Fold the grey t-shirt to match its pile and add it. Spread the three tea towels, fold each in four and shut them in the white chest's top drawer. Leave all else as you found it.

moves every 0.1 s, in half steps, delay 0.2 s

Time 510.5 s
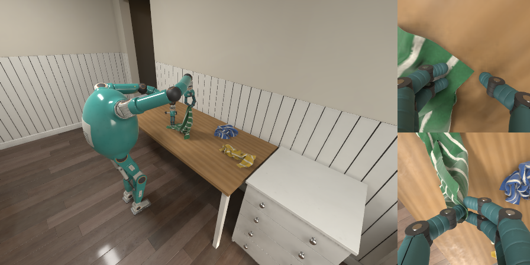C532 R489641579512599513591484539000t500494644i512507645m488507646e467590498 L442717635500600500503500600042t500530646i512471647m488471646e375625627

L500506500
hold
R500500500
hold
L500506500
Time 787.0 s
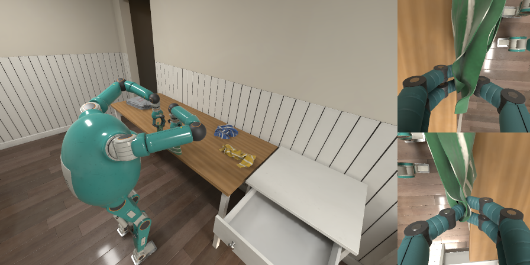C532 R474668487506600506566492574000t500493644i512510646m488508645e508609418 L435668524506600507428509431002t500509644i512490646m488490646e365597553

R499498501 B497464501
B496466500
B496467500
B497468500
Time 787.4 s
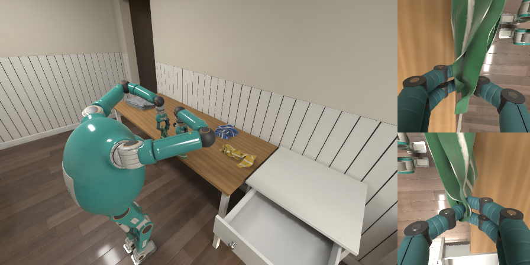C532 R485668475506600506566492574000t500493644i512510646m488508645e518609406 L446668513506600506428509431002t500509644i512490646m488490646e375597541

B497469500
B497470500
B497472501
B497474501
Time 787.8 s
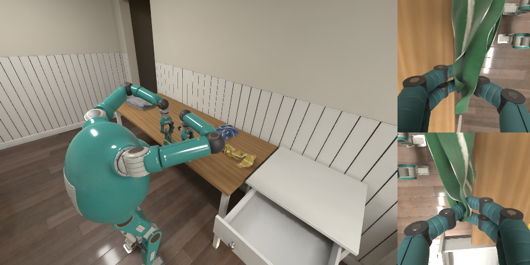C532 R492668466506600506566492574000t500493644i512510646m488508645e525609398 L453668503506600506428509431002t500509644i512490646m488490646e382597533

B497475500
B497476500
B498478500
B498480500
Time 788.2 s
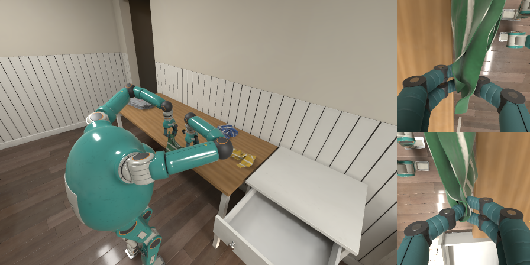C532 R499668458506600506566492574000t500493644i512510646m488508645e533609390 L460668495506600507429509431002t500509644i512490646m488490646e389597524

B498482500
B498483500
B498485500
B499486500
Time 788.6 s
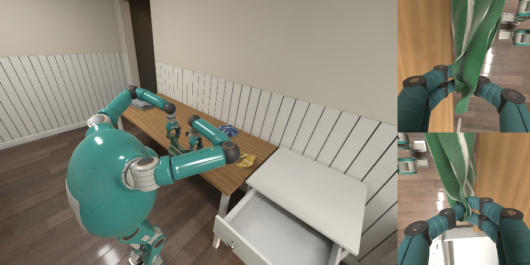C532 R506668450506600506566492575000t500493644i512510646m488508645e540609381 L467668488506600507429509431002t500509644i512490646m488490646e396597516

B499488500
B499490500
B499493500
B499495500
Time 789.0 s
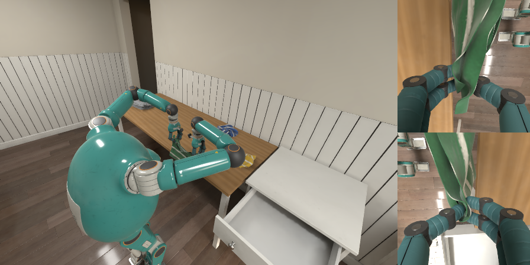C532 R509668447506600506566492575000t500493644i512510646m488508645e543609378 L470668484506600507429509431002t500509644i512490646m488490646e399597512

B500496500
hold
hold
B500498500
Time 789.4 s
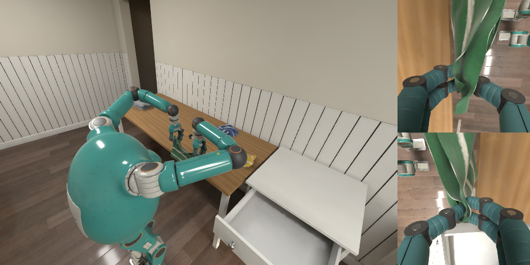C532 R510668445506600506566492575000t500493644i512510646m488508645e544609376 L471668482506600507429509431002t500509644i512490646m488490646e401597510

B500495500
B500493500
B500491500
B500489500
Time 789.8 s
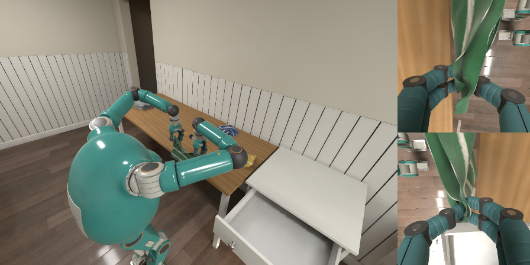C532 R511668444506600506566492575000t500493644i512510646m488508645e545609375 L472668481506600506429509431002t500509644i512490646m488490646e402597510

B500487500
B500485500
B500483500
B500481500
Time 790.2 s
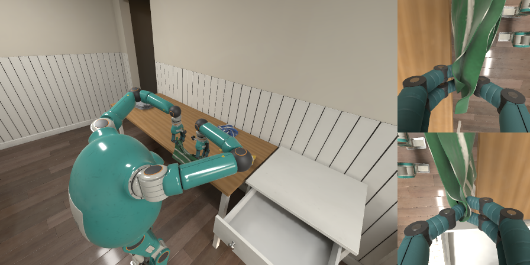C532 R515668440506600506566492575000t500493644i512510646m488508645e550609371 L476668477506600506429509431002t500509644i512490646m488490646e406597505

B500479500
B500477500
B500475500
B500473500
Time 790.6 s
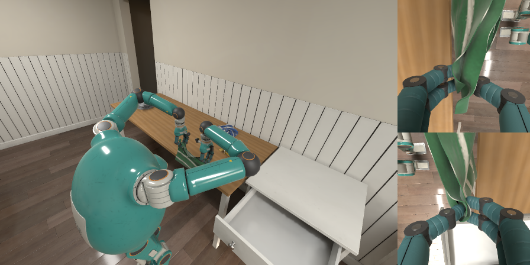C532 R521668435506600506566492575000t500493644i512510646m488508645e554609367 L482668472506600506429509431002t500509644i512490646m488490646e411597501

B500472500
B500471500
B500469500
B500467500
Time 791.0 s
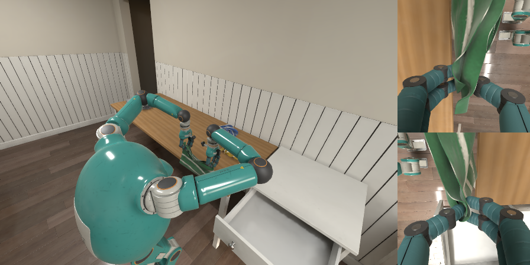C532 R530668427506600506566492575000t500493644i512510646m488508645e563609359 L491668464506600506429509431002t500509644i512490646m488490646e419597493

B500466500
B500465500
B500464500
B500463500
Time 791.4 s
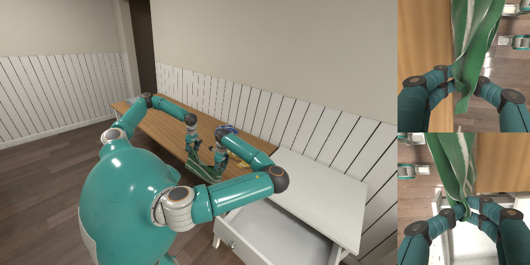C532 R540668417506600506566492575000t500493644i512510646m488508645e573609349 L501668454506600507429509431002t500509644i512490646m488490646e429597483

B500462500
B500462500
B500461500
B500460500
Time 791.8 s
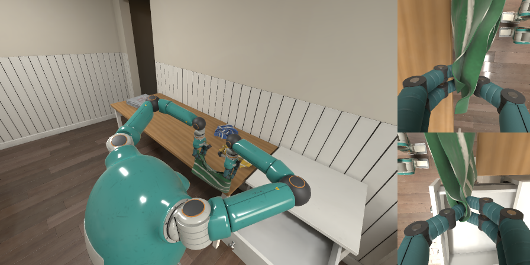C532 R553668404506600506566492575000t500493644i512510646m488508645e587609335 L514668441506600507429509431002t500509644i512490646m488490646e444597469

B500460500
B500460500
B500460500
B500459500
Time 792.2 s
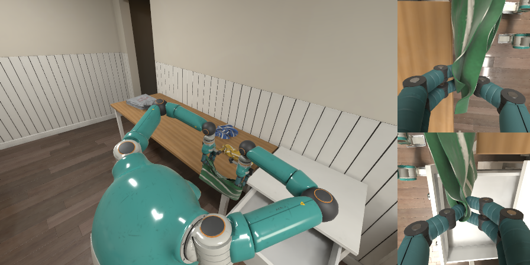C532 R566668392506600506566492575000t500493644i512510646m488508645e600609323 L527668429506600507429509431002t500509644i512490646m488490646e457597457

B500459500
B500460500
B500460500
B500461500
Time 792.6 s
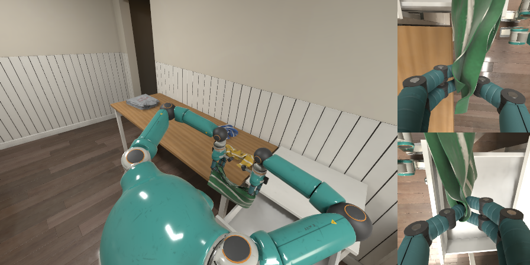C532 R579668380506600506566492575000t500493644i512510646m488508645e613609311 L540668417506600507429509431002t500509644i512490646m488490646e469597445

B500461500
B500462500
B500462500
B500463500
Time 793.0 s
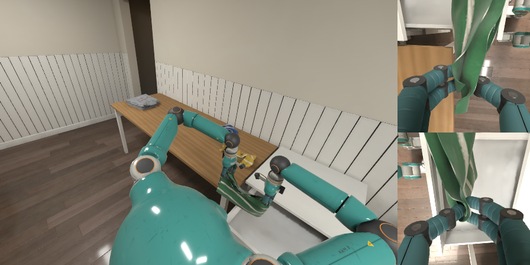C532 R590668370506600506566492575000t500493644i512510646m488508645e622609302 L551668407506600507429509431002t500509644i512490646m488490646e479597436

B500464500
B500466500
B500467500
B500468500
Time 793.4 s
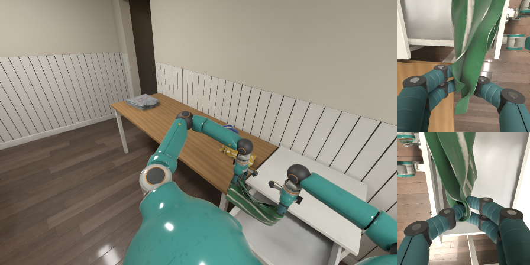C532 R603668357506600506566492575000t500493644i512510646m488508645e637609288 L564668395506600507429509431002t500509644i512490646m488490646e493597423

B500469500
B500471500
B500472500
B500474500
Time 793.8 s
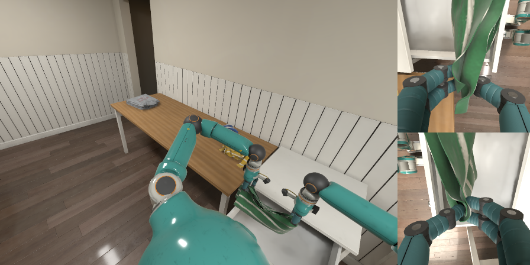C532 R611668349506600506566492575000t500493644i512510646m488508645e644609281 L572668386506600507429509431002t500509644i512490646m488490646e501597416

B500476500
B500478500
B500479500
B500481500
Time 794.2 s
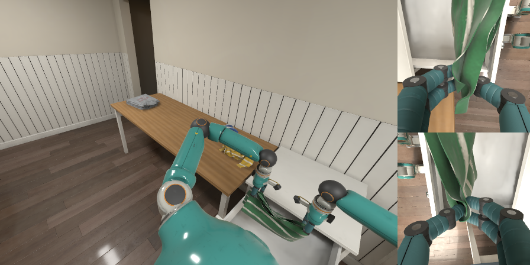C532 R620668341506600506566492575000t500493644i512510646m488508645e654609272 L581668378506600507429509431002t500509644i512490646m488490646e511597406

B500483500
B500485500
B500487500
B500490500
